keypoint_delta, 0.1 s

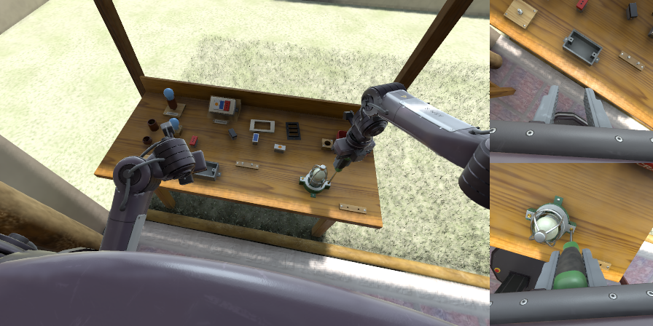R 332 661 418, 0 100 0, 98 0 22, 29. L -166 566 334, -12 91 40, 96 0 29, 34. Base. Head 11 57. Camera 840, 0 84 54, 100 0 0

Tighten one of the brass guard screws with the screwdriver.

R499504501529500505473500494 B500500500
